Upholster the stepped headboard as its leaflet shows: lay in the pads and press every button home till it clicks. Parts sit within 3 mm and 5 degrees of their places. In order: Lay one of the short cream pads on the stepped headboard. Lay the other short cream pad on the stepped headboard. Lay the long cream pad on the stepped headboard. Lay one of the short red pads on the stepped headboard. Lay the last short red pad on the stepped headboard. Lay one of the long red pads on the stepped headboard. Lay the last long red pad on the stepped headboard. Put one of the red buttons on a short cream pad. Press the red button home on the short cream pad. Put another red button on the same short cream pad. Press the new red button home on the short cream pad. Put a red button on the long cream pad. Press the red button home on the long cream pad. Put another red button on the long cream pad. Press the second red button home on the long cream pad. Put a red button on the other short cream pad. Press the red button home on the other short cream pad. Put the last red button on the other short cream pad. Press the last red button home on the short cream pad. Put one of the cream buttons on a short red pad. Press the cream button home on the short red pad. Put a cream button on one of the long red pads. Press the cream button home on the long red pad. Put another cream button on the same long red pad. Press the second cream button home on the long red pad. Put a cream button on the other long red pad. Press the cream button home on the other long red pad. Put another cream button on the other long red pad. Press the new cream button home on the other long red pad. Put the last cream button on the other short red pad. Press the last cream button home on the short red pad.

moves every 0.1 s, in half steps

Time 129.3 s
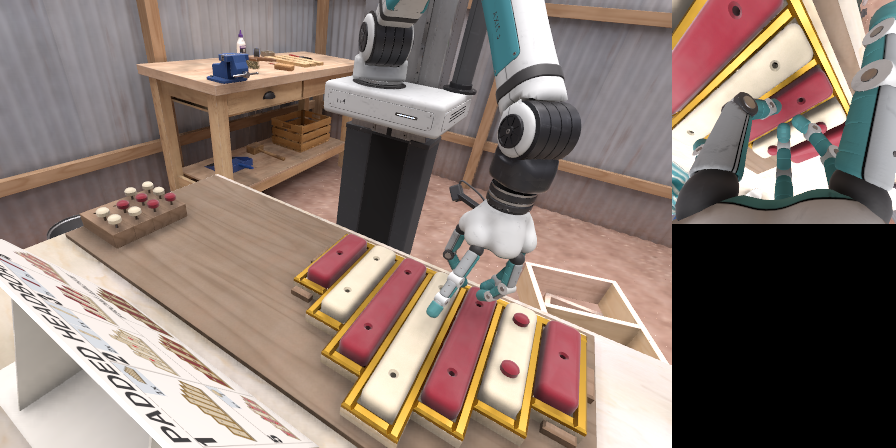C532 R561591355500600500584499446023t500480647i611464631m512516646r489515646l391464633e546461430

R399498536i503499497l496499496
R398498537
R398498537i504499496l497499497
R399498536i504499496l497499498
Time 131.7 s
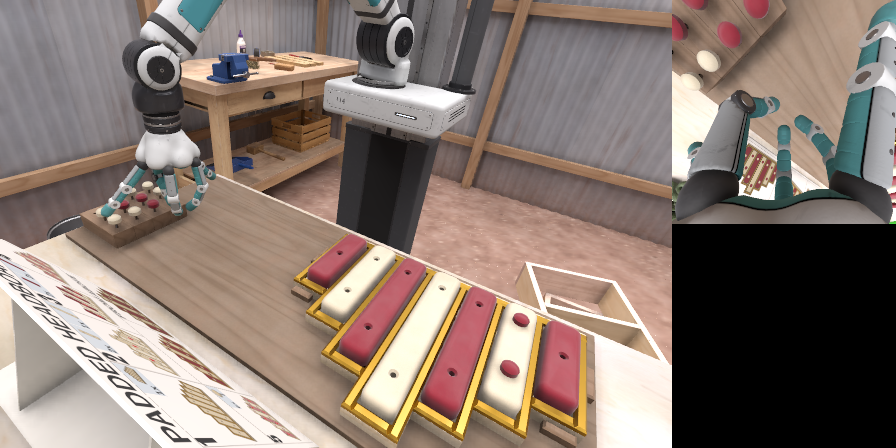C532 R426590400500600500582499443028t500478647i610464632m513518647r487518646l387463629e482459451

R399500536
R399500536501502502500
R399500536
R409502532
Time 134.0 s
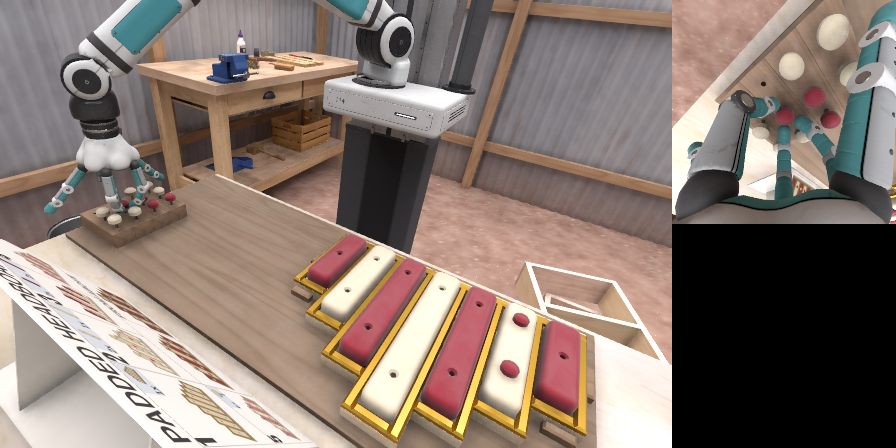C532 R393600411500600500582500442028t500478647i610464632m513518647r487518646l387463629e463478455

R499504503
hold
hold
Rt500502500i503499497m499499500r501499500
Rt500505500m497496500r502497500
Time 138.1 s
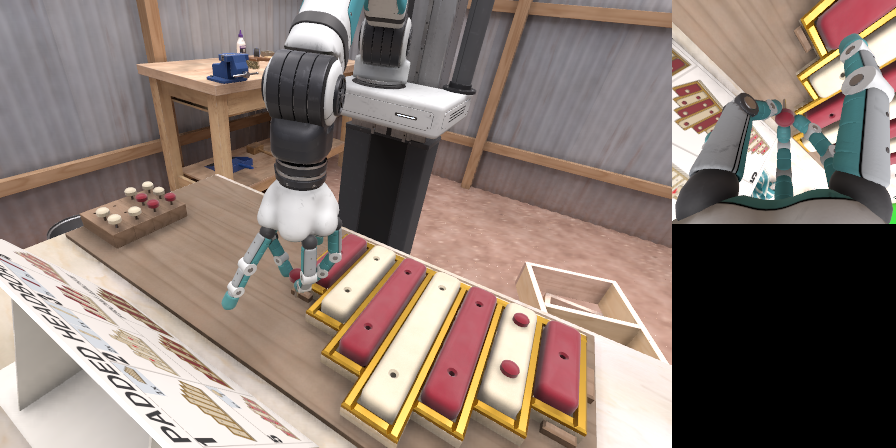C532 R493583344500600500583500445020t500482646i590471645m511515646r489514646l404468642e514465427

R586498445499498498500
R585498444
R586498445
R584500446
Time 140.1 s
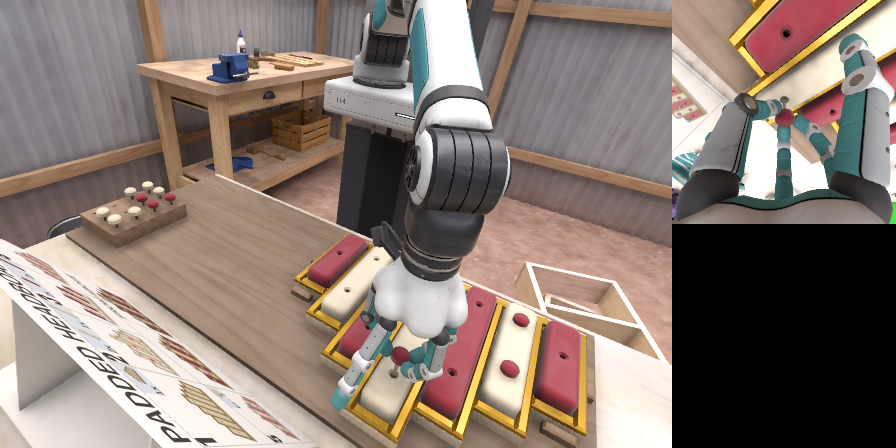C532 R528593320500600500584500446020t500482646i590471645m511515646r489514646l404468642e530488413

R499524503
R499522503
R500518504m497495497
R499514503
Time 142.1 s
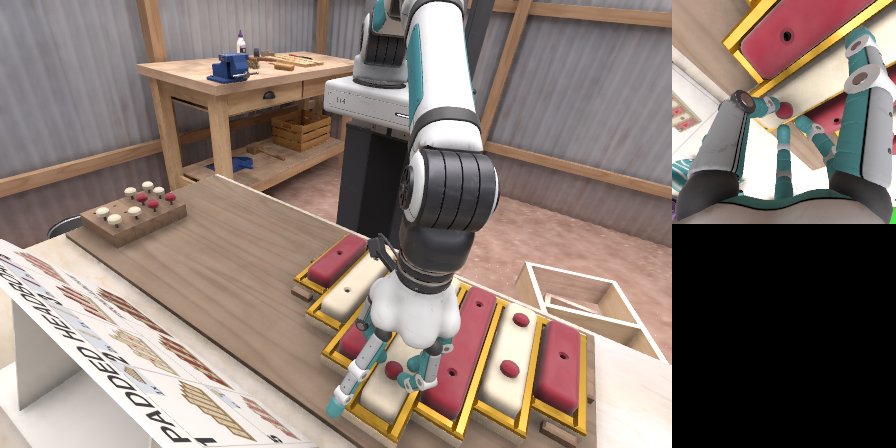C532 R528597320500600500584500446028t500478647i595469642m514518646r487517646l401467640e530490413

R499488503t500505500m497496500r503497500
Rt500505500m496495500r503496500
R501500502t500501499m498498499r501499499
R499504503t500505498i498501502m497496498r503496498l501500500
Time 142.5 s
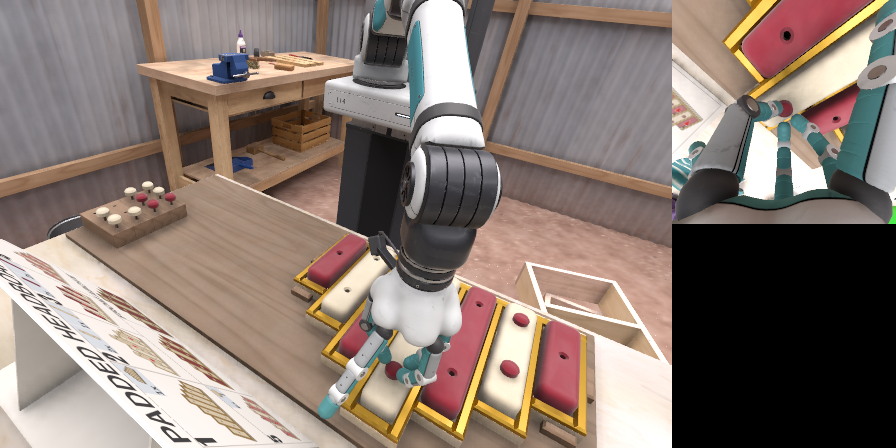C532 R528596320500600500584500446017t500484646i612463629m510513647r490513646l388464630e530489413

R499506503t500502500i501500500m499498500r501498500l499500499
R499508503t500502499i500500501m498497499r501498499l500500499
R499508503t500504498i496501503m497495498r503496498l504501504
R499510503i494502505m497496498r502497498l506502505
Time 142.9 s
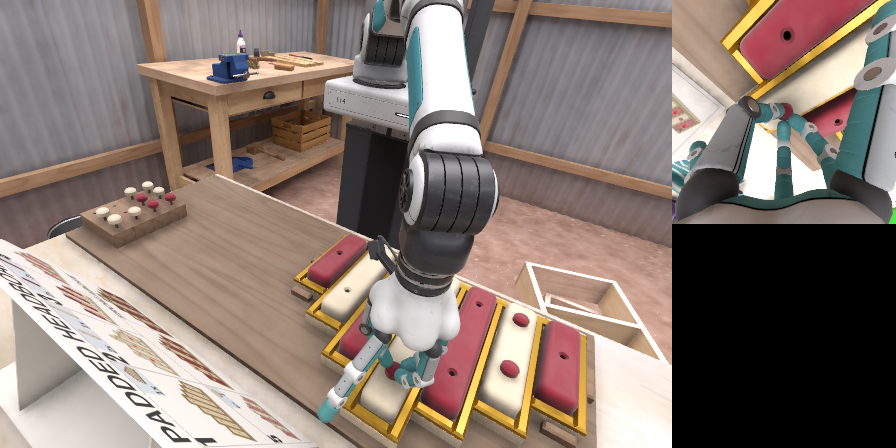C532 R528598320500600500584500446010t500487645i610464632m508511646r492510645l390464631e530491412

R500514504t500502499i494502505m498497498l506502505
R500516504t500502499i494502505l505502504
R500516504i494502505l506502504
hold
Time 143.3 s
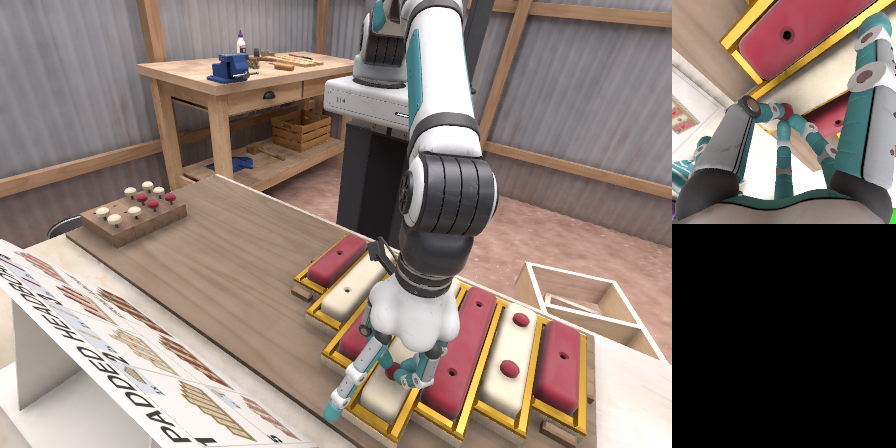C532 R528598320500600499584500446010t500487644i603466638m508511646r493510645l397467637e530491412

hold
R497494507i500500499
R490474511502498499500i501500499m498498499r501499500
R466462531500494500500t500501500i501500500m500499500r501499500
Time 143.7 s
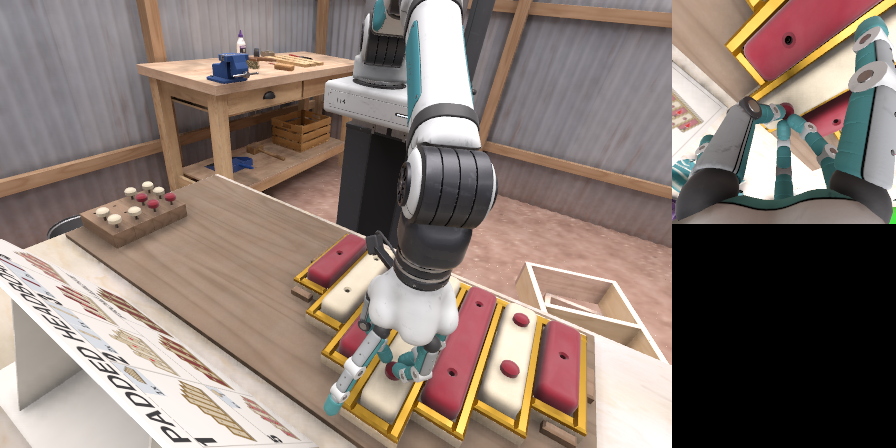C532 R527595321500600500585500447007t500489644i602467638m507510645r493509645l399467638e529489413

R439460558500492500500t500495501i504499497m503504501r498503501l495498497
R426472571500490500500t500490502i506498495m505507501r495507501l492497494
R420488572500488500500t500491502i508497494m505507501r495508501l491497493
R420496572500488500500t500494502i507498494
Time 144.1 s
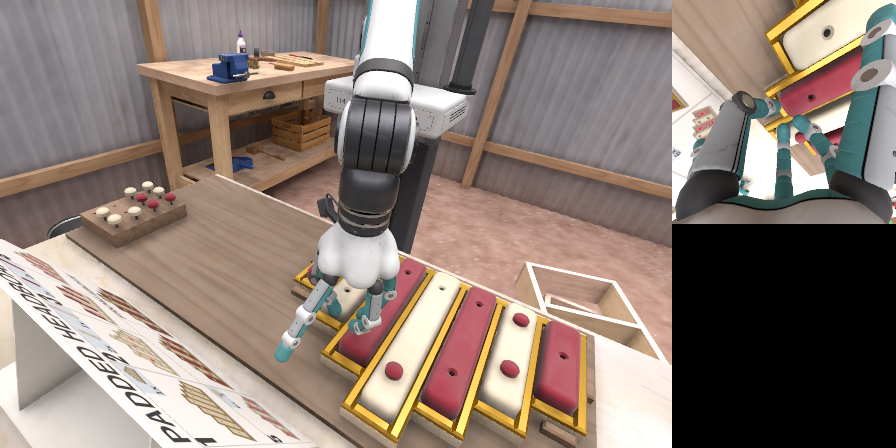C532 R510591336500600500589500454024t500480646i610464632m512516646r489516646l391464632e522473420

R421498574500490500500t500497501i504499496l496499496
R421498574500490500500i502499498r499502501l497499498
R421498574503488501500
R421498574503488501500
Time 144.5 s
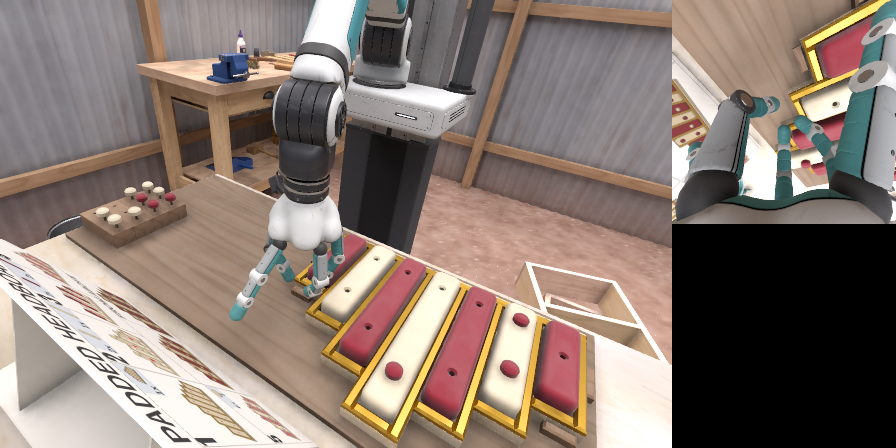C532 R492591352500600500593500463028t500478647i611463630m513518647r487518647l387463629e514464428

R420498572500490500500
R419498573500490500500i501500499
R420498572501488502500
R421498574501488502500
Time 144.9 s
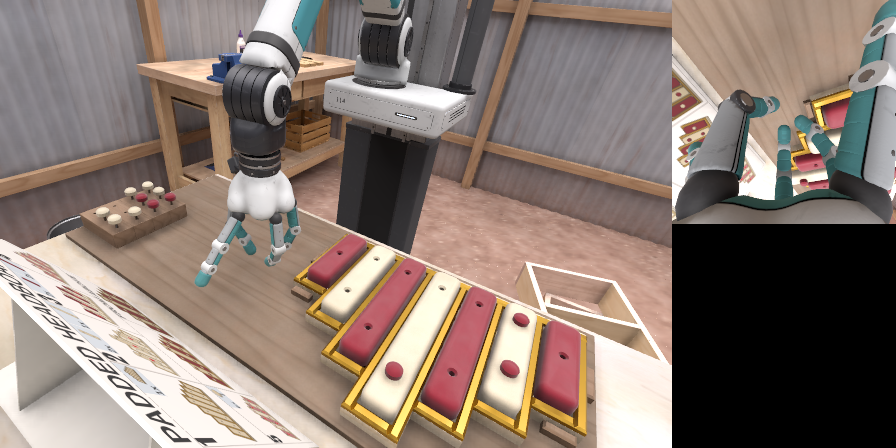C532 R474591368500600500596500471028t500478647i611464630m513518647r487518647l387463629e505459435

R420498572500488500500
R420500572500488500500
R420498572501490502500
R421498574501490502500i502499498
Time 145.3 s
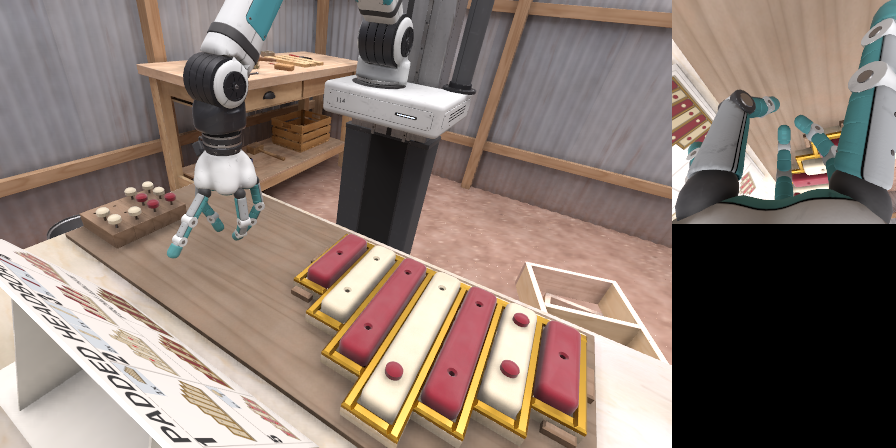C532 R457591384500600500598500479028t500478647i611464631m513518647r487518647l387463629e497456443

R421500574500488500500
R421500574500488500500
R420498572501490502500i501500499
R420498572501490502500
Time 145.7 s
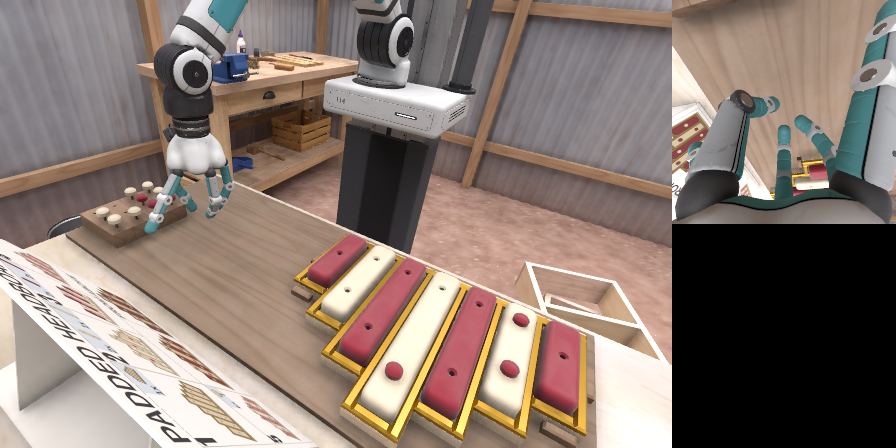C532 R439591400500600500599500488028t500478647i612463630m513518647r487518647l387463629e488455450

R420498572501488502500
R420500572500488500500
R421500569500490500500
R428502565501490502500
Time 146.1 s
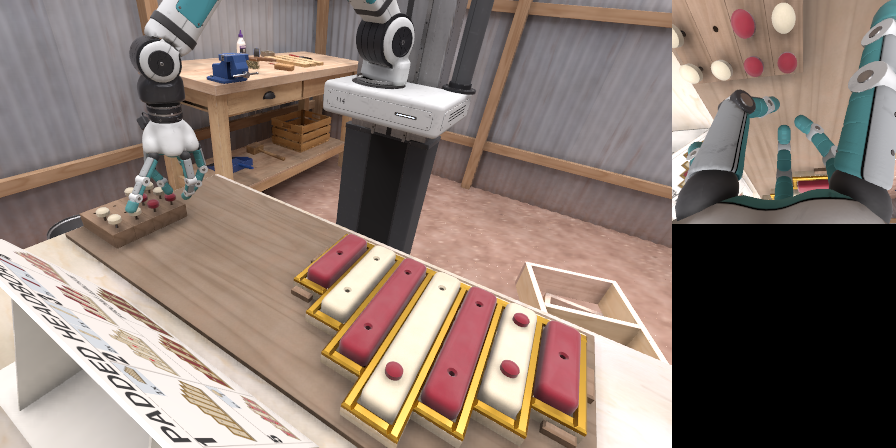C532 R421591415500600500600500497028t500478647i611464631m513518647r487518647l387463629e480456458

R438506556501492502500i502499498
R458508541500494500500
R473508524500496500500
R489506512i501500499
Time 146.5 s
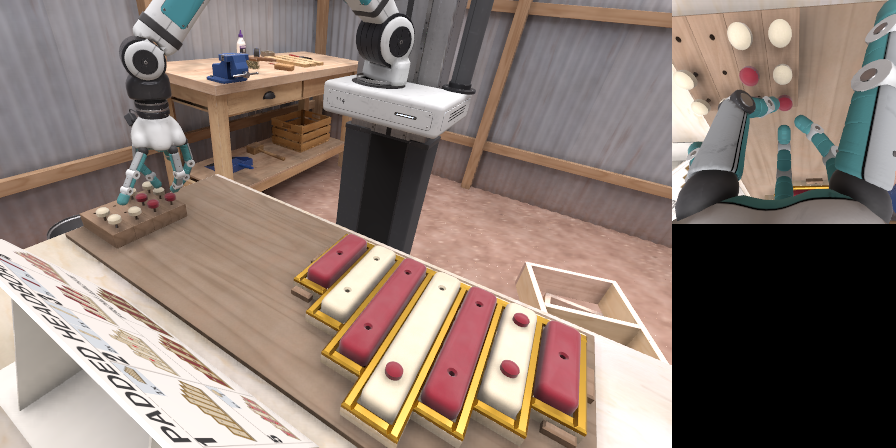C532 R413592423501600500600499501028t500478647i613463629m513518647r487518647l387463629e474458462

hold
R498500501
hold
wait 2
R498514501
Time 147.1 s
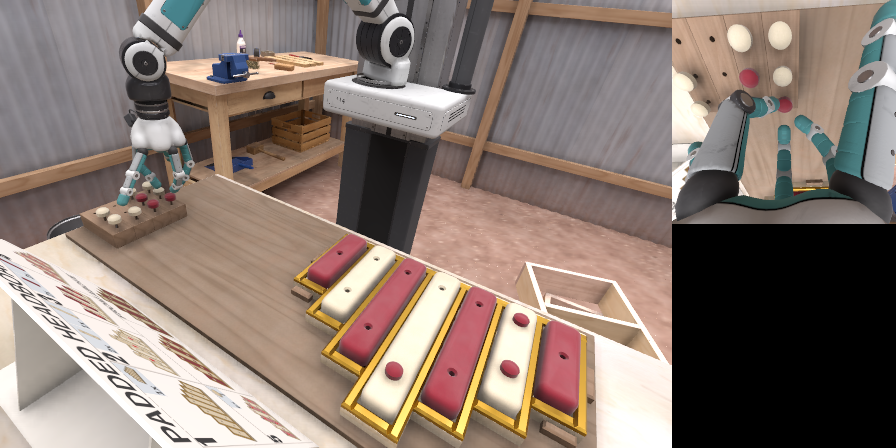C532 R413593423500600500600500501028t500478647i611464631m513518647r487518647l387463629e474459462

R500528500
R501532502
R499526503
R498516501
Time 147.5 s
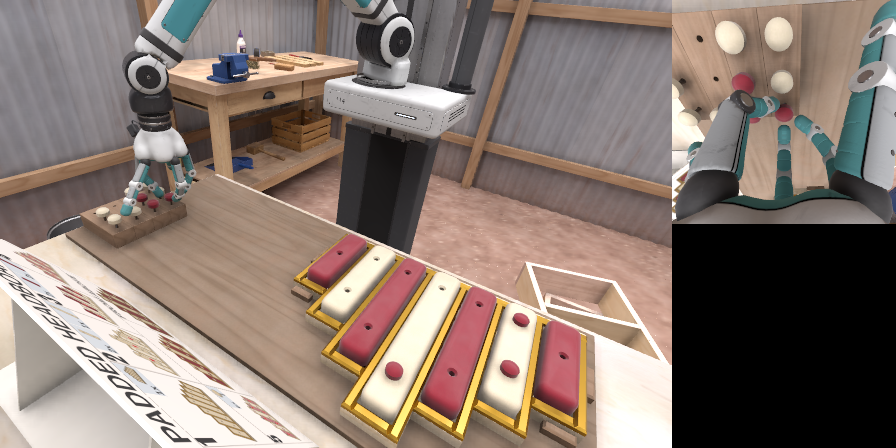C532 R413599423500600500600500501028t500478647i611464631m513518647r487518647l387463629e472462460

R498510501
hold
R499502503
Rt500502500m499499500r501498500
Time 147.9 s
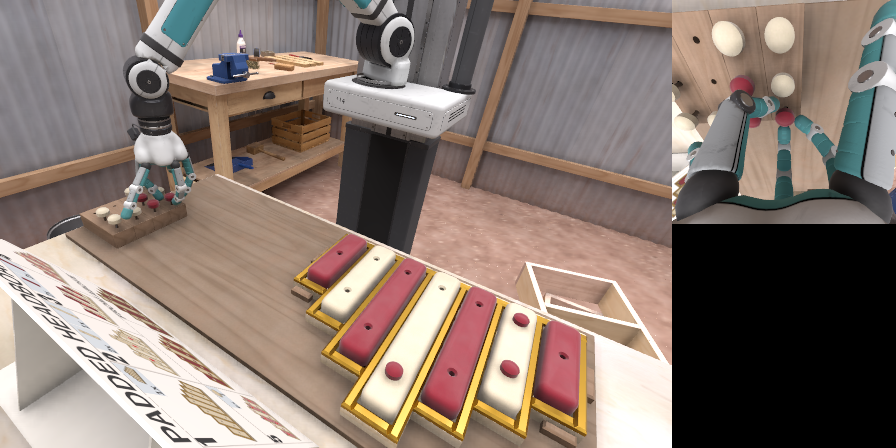C532 R413600423500600500600500501028t500478647i611464631m513518647r487518647l387463629e471463460

Rt500503500m498498500
Rt500504499i501500499m498497499r502497499l501500501
Rt500501500i502499498m499499500r501499500l499500500
hold
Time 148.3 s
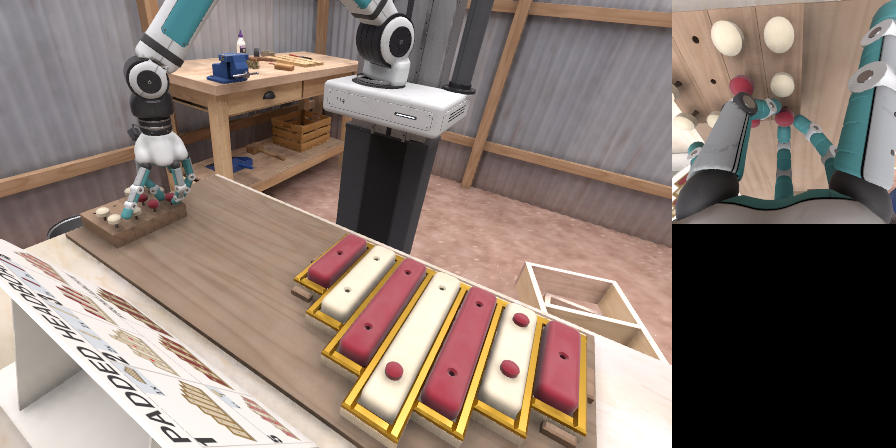C532 R413600423500600500600500501023t500481646i611464631m512516646r489516646l387463629e471463460

Rt500504499i501500499m498497499r502497499l501500501
Rt500506498i497501503m497496498r503496498l504501504
Rt500504498i495502505r502497498l506502505
Rt500504498i495502505r502497498l506502506
Rt500505497i494502505m497496497r502496498l506502505
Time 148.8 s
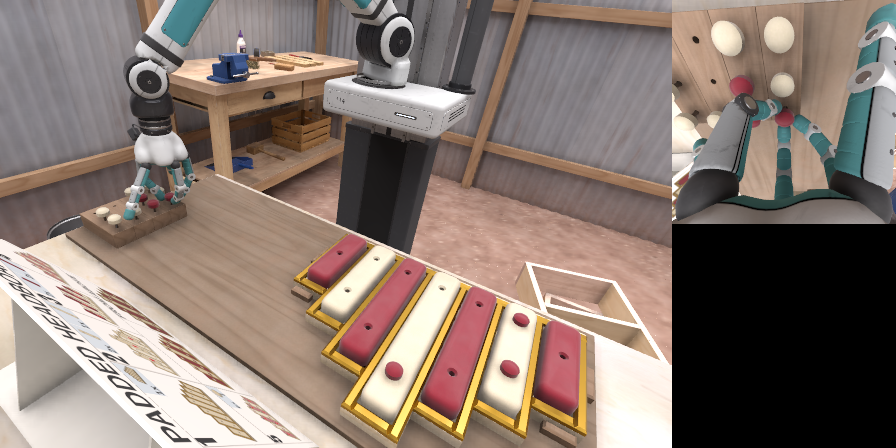C532 R413600423500600500600500501021t500482646i608465634m511515646r490515646l393465634e471463460

Rt500506497i494502504m497495497r503496498l506502505
Ri496501503
Rt500506497i497501502m497495498l503501502
R498496501
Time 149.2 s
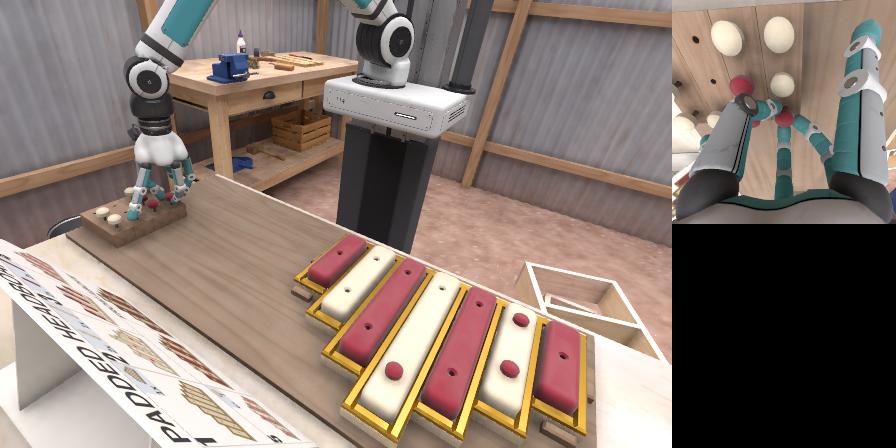C532 R413600423500600500600500501020t500482646i599468640m511515646r490514646l399467639e471463460

R499478503t500507497
R499458503m496495497l503501502
R503442501r503495497l504501502
R511434495m495494496r504495497
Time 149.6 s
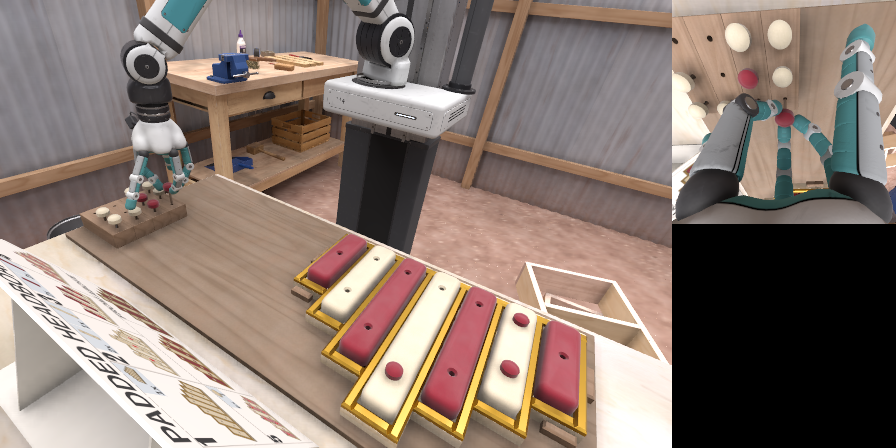C532 R413592423500600500600500501020t500483646i597469642m511515646r490515646l402468641e475458462

R542444485500504500500t500507496i503499498l503501502
R574460472500510500500l504502502
R591478464500512500500r504495497
R594492461502512499500
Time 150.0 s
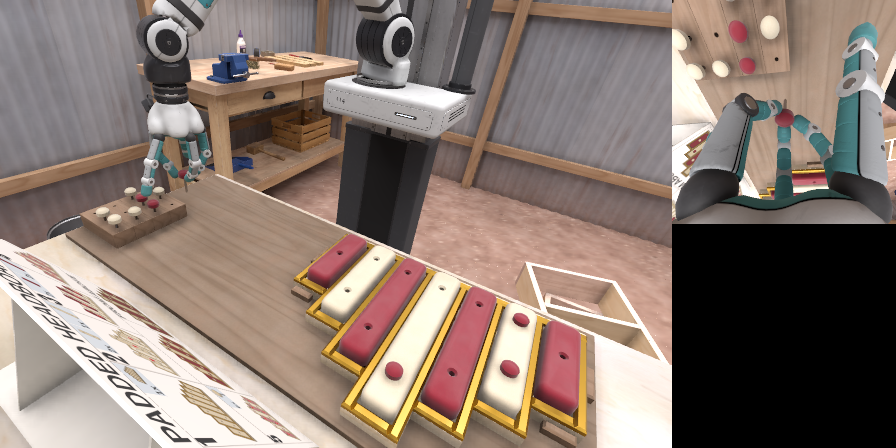C532 R425583418499600500600501496020t500483646i598468641m511515646r490514646l406470643e486449462

R597500462501510497500t500508496m495493497r504494497l503501501
R597500462499510498500l503501501
R597498462499512498500m495493496
R597500462499512498500
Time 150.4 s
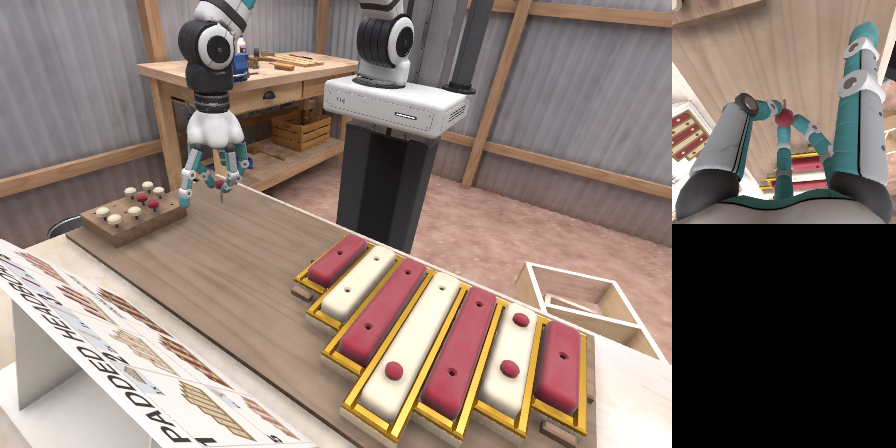C532 R447583409499600500599501487019t500483646i599468641m510515647r490514646l410471645e496445459

R597500462499512498500
R597500462499510498500
R597498462499510498500
R597498462500512500500
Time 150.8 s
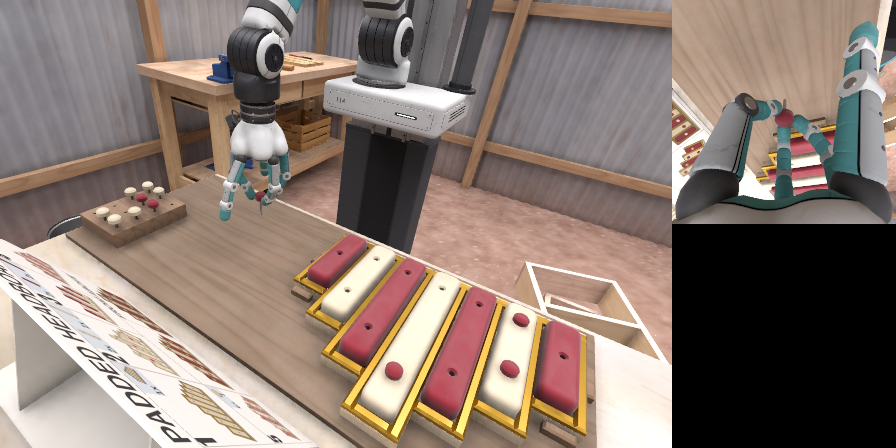C532 R472583399500600500597500478019t500483646i599468641m510515646r490514646l411471645e506442456

R596498460500512500500
R597500462499510498500
R597500462499510498500
R597500462499512498500
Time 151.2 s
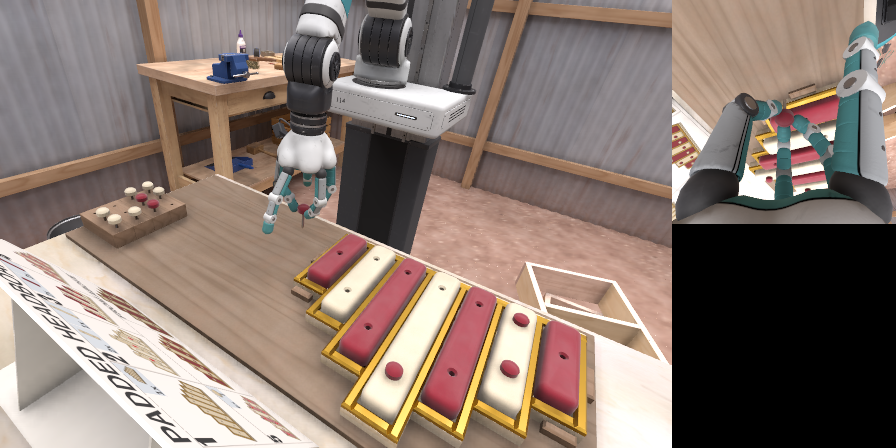C532 R494583390499600500595501469019t500483646i599468641m510515646r490514646l411471645e516442452

R597500462499512498500
R597498462499510498500
R597498462499510498500
R597498462499512498500
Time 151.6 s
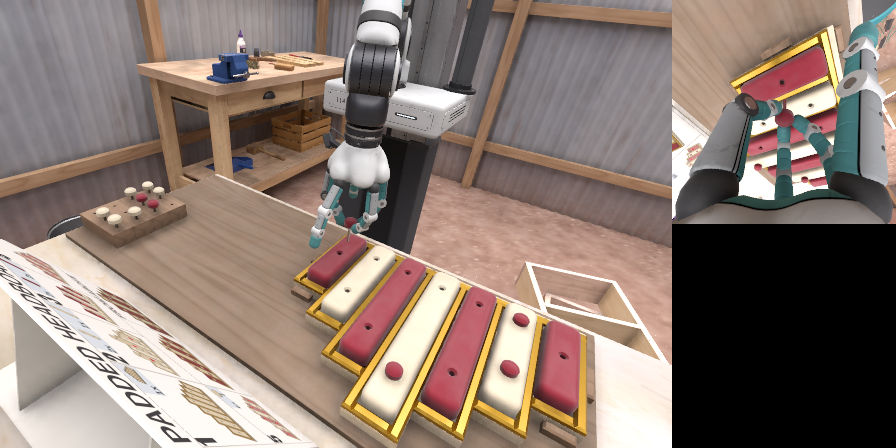C532 R516583381499600500592501461019t500483646i599468641m510515646r490514646l411471645e525443448

R597498462501512497500m496493496r505495497
R597498462501510497500
R596500460499510498500
R595500463499512498500
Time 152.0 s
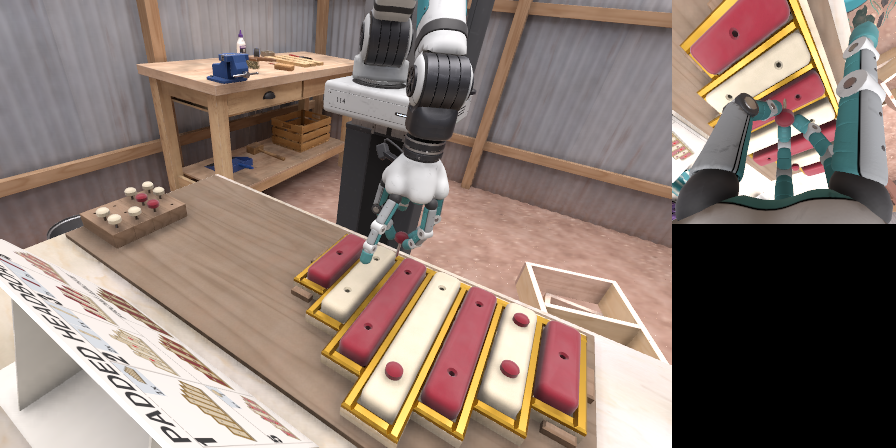C532 R538583372499600501588501453019t500483646i599468641m511515646r490514646l411471645e534447443

R586502467499510498500
R573504473499508498500
R552508481499506498500
R531508490
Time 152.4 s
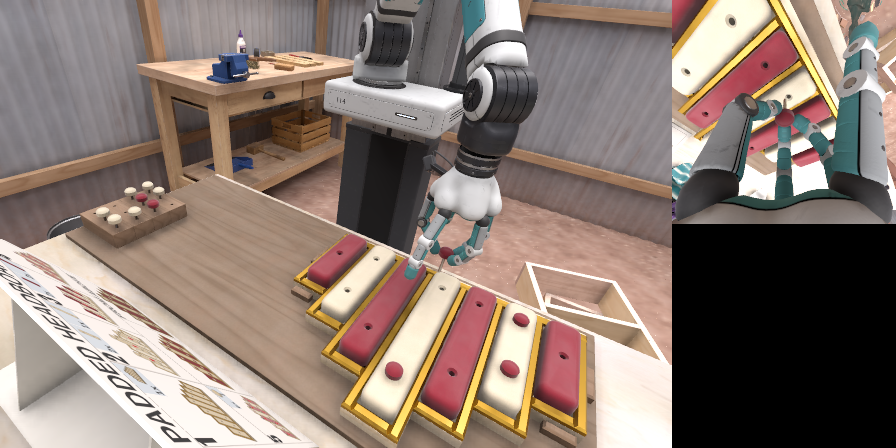C532 R555584366500600500585501447019t500483646i599468641m511515646r490514646l411471645e542451438

R511504495
hold
R499498503
hold
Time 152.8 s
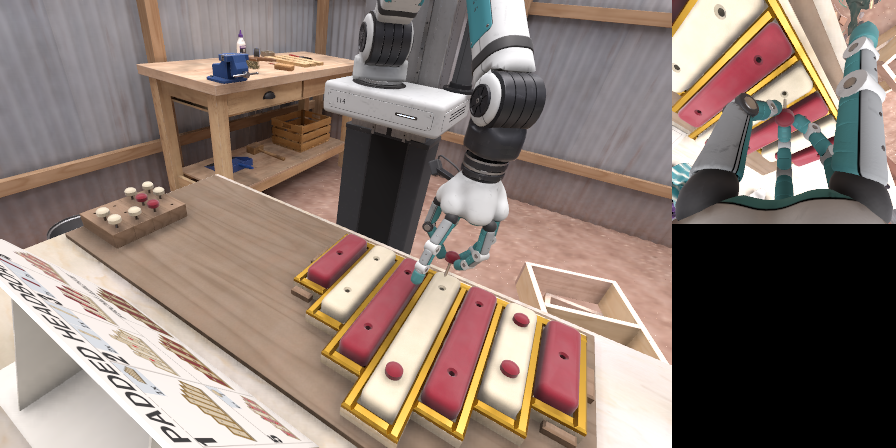C532 R556585365500600500585500447019t500483646i599468641m511515646r490514646l411471645e542452438

hold
hold
R499510498
R500524496
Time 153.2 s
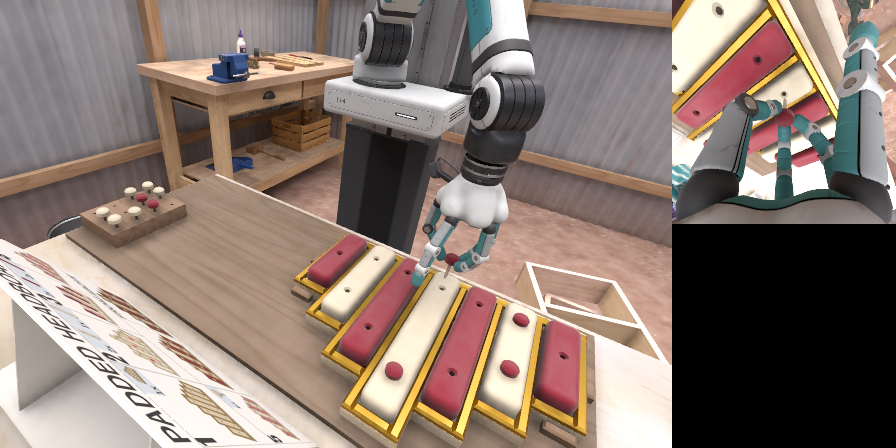C532 R556587364500600500585500447019t500483646i599468641m511515646r490514646l411471645e543452437

R500528496m494493495
R499526498
R498526504
R498526504
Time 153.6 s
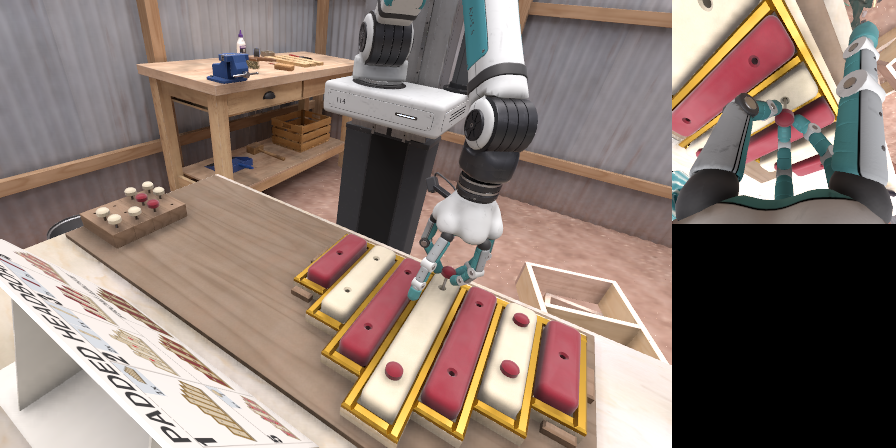C532 R556593364500600500585500447019t500483646i599468641m511515646r490514646l411471645e543456433

R499524503
R499520503
R499516503
R498514501
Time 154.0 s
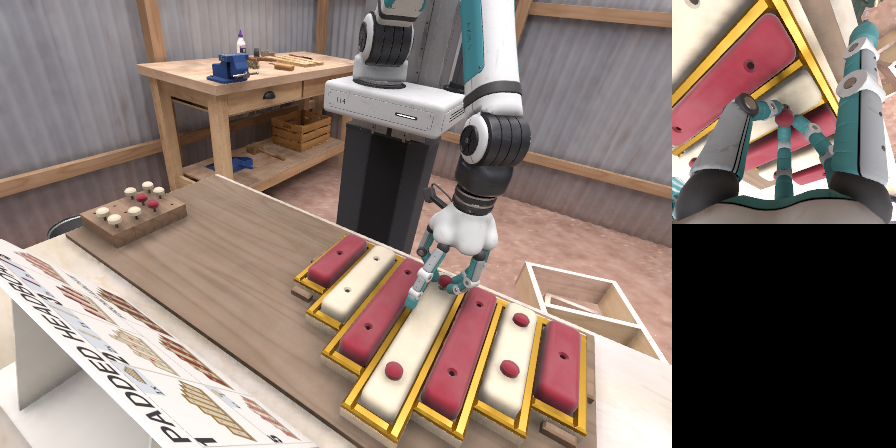C532 R556598364500600500585500447019t500483646i599468641m511515646r490514646l411471645e544459431

R500510500
R499506503t500506497m496495497r503496497
R499502503t500502499i501500500m499498499r501499499
Rt500499500m500501500r500501500
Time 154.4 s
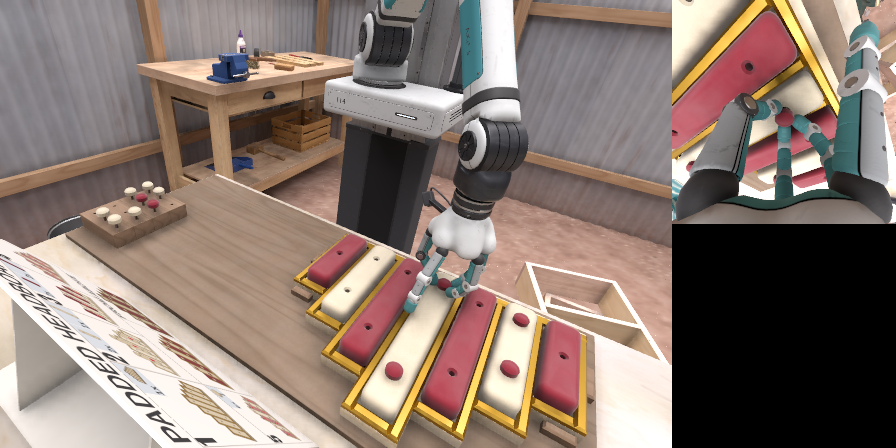C532 R556600364500600500585500447021t500482646i599468641m511515646r490515646l411471645e544460430

hold
Rt500499500m500501500r500501500
Ri499500501m501501500r499501500
Rt500497500i500500501m502502500r498502500
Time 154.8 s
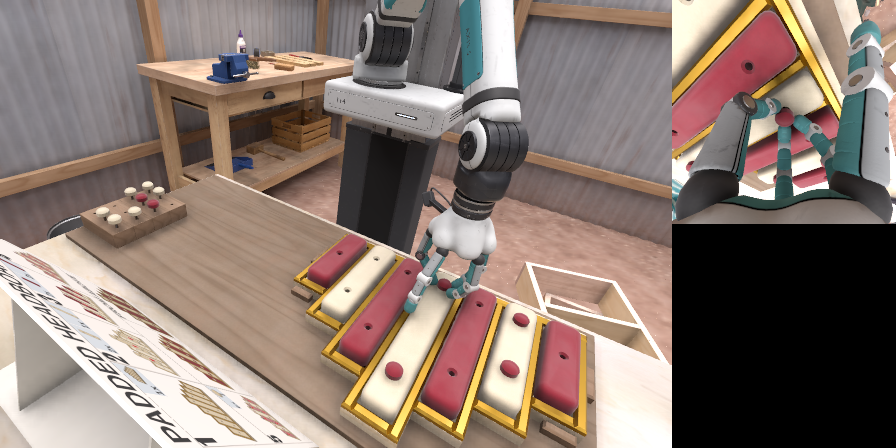C532 R556600364500600500585500447024t500480646i599468641m512517647r489516646l411471645e544460430

hold
Ri504499497r498502500l493498497
Rt500499500i506498496l485495491
R499496503t500499500i511496491m500501500l484495490
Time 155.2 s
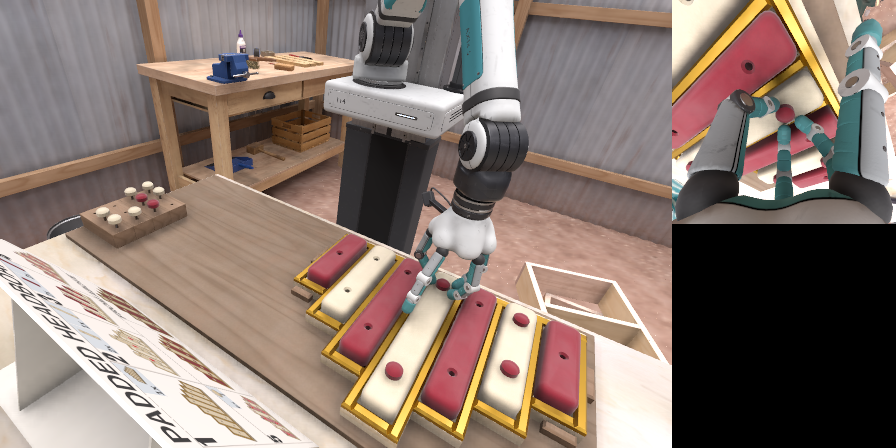C532 R556600364500600500585500447029t500478646i602467639m513518647r487518646l401468640e544460430

R499488506i509497493r499501500l487496491
R498480508t500501500i509497492m499499500r500499500l489496491
R499480506t500504500m497496500r502496500
R499484503500502500500
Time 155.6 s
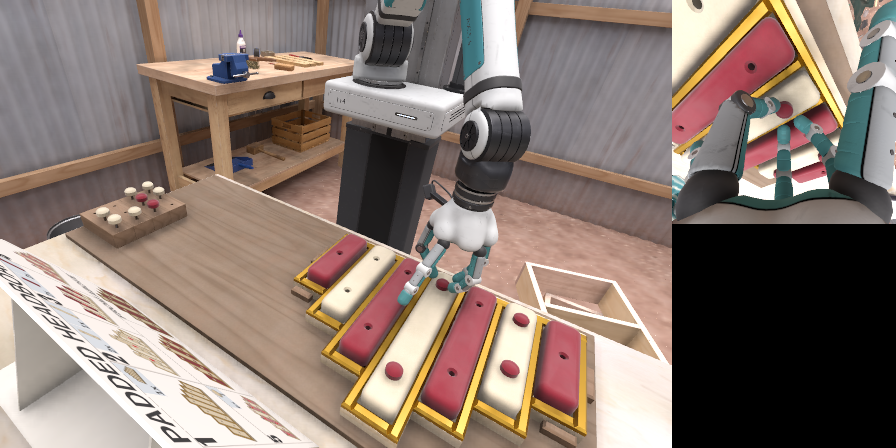C532 R556596365500600500585500447027t500479646i610464632m512517647r487517646l389464631e543458432

Rt500504500m497496500r503496500l498499498
Rt500504500m497496500r503496500
R499502503t500504500r503497500
R499506503t500502499m498497499r502498499l500500501
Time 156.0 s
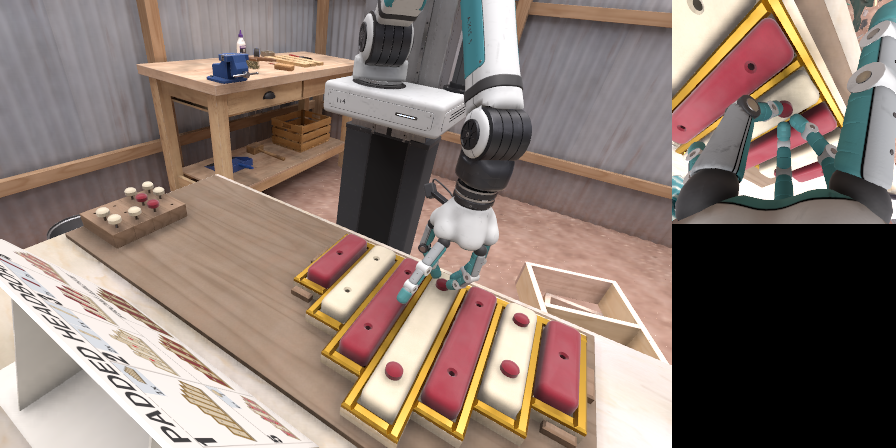C532 R556596365500600500584500446015t500485646i610464632m509512647r491513647l388463629e543458432

R498508501t500501500m499499500r501499500l499500500
R498510501m499499499r501499499
R499510503t500504498i501500499m498496498r502497498l502501502
R499510503t500501500i503499497m500499500r500499500l500500499
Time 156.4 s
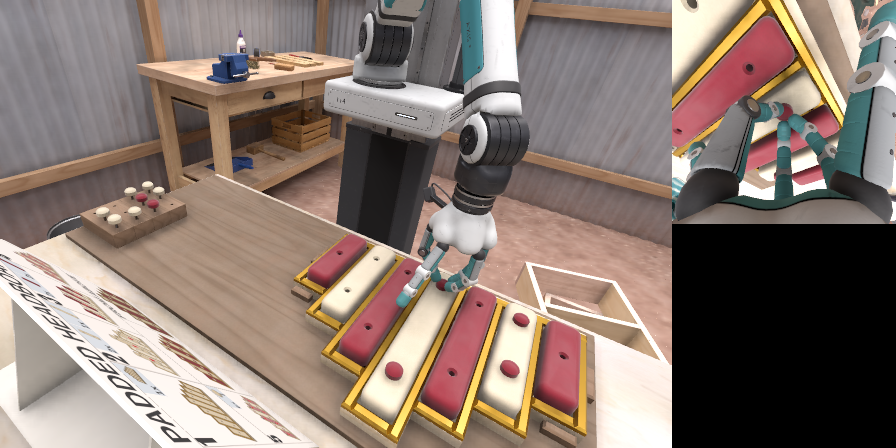C532 R556598365500600500584500446012t500486645i610465632m508511646r492511646l388464630e544459431

R499514503t500503499i501499498m498497499r502497499l501500501
R499516503t500504498i499500500m498496498l505501504
Ri498500501l506502505
Ri499500501l506502505
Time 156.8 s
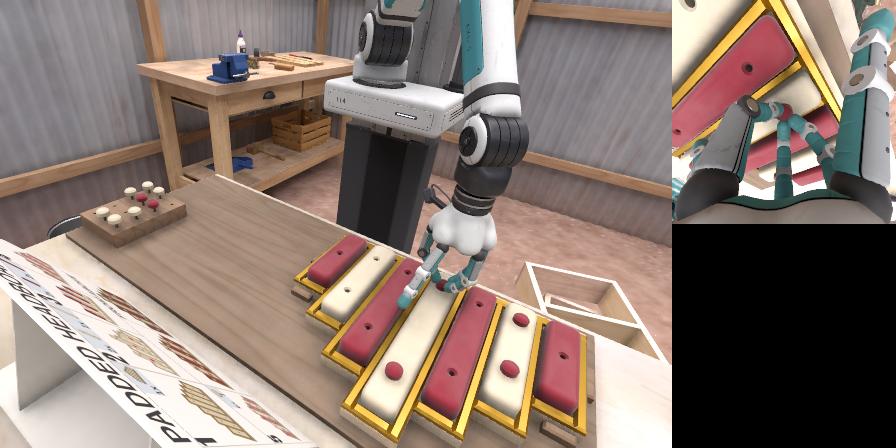C532 R556598365500600500584500446011t500485645i606465636m508511646r492511646l392465633e544459431

Ri501500499l506502505
hold
R498510504
R495492503i498501502
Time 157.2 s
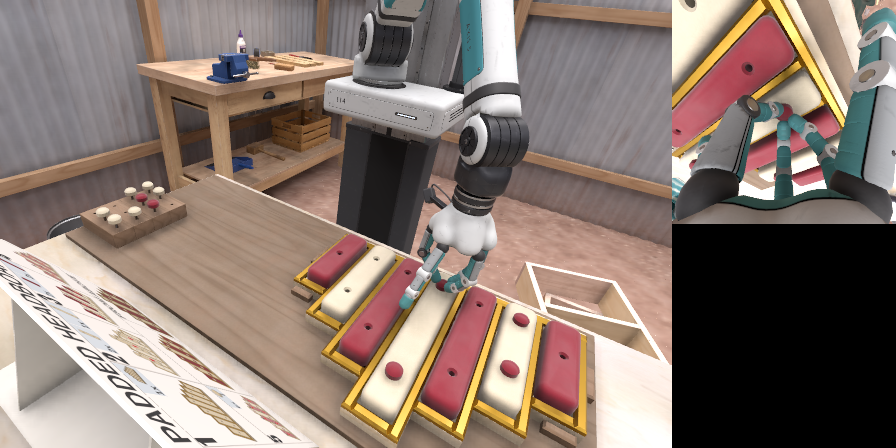C532 R556598365500600500584500446012t500485645i606466635m508511646r492511646l397466638e544459431

R485472507500498500500t500503499m498497499
R454460517500494500500t500500499i499500501m499499499r500499499
R421462529500492500500t500494502i503499497m502504501r497504501l496499497
R403478533500490500500t500491502m505507501r495508501l493498494
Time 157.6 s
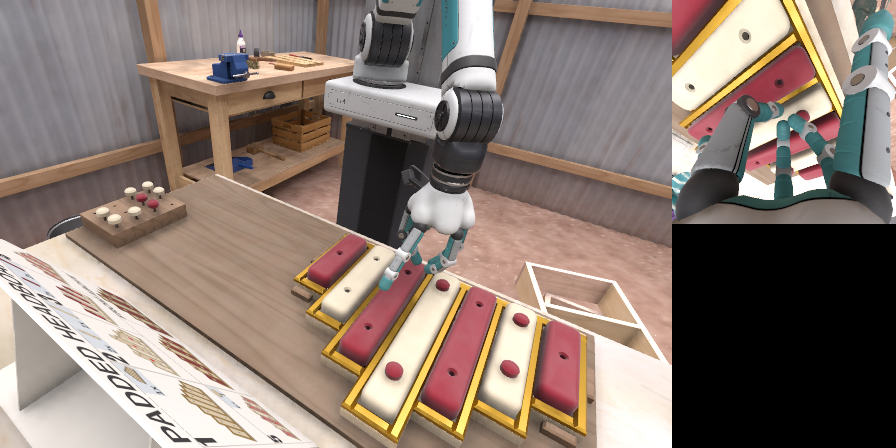C532 R547592368500600500586500449010t500486645i605466636m507510645r492510645l397466638e538453436

R399490536500488500500t500492502i504499497m505508501r495508501l492498493
R398496537500488500500i505498496l494498494
R397498535500490500500i504499496m502503501l496498496
R397500535501490502500t500499500i504499497l497499498
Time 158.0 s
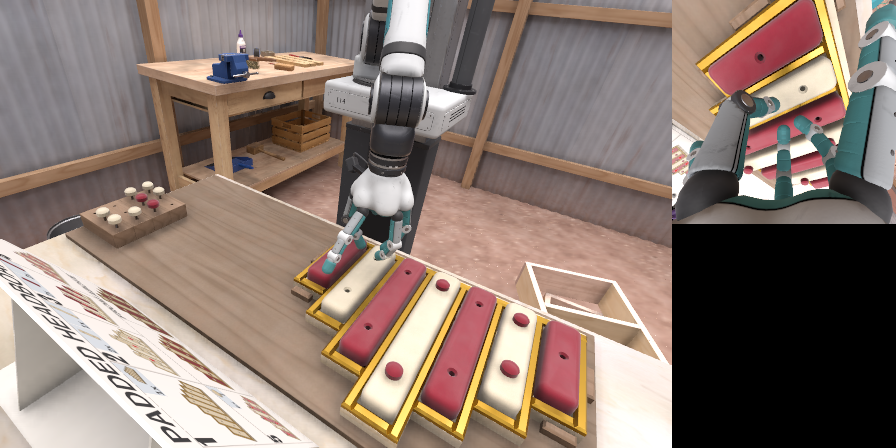C532 R524591375501600500590499457027t500478647i608465634m512518646r487517646l389464630e527449440

R397500535501488502500i505498495m501501500
R398500537500488500500
R396500538498488501500
R397498535499488503500i501500499
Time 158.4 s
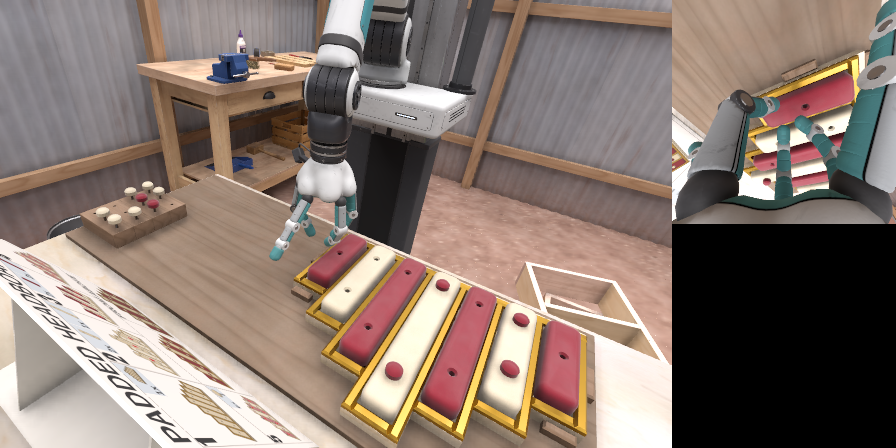C532 R501591383501600499594499466028t500478646i612463629m513518646r487518646l387463629e517447444

R398498537501490502500
R398498537501490502500
R397500535501488502500
R397500535501488502500
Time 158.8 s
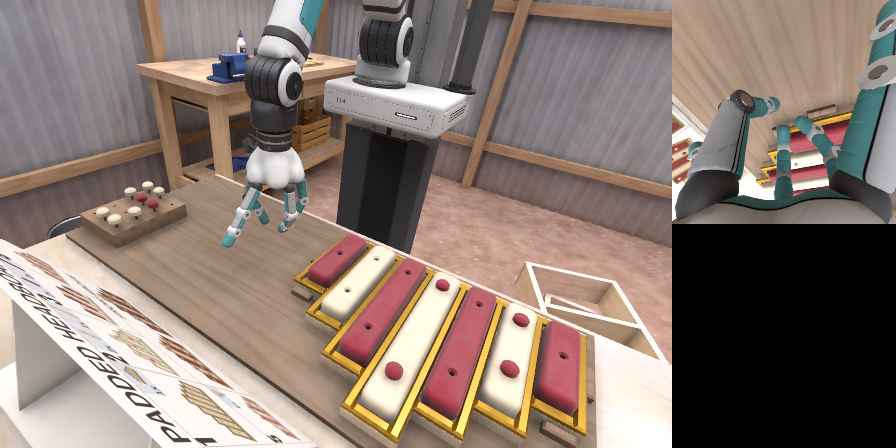C532 R475591392501600500597500475029t500478646i612464629m513519646r487518646l387463629e506448447

R397498535500490500500
R398498537500490500500
R398500537499488503500
R398500537499488503500
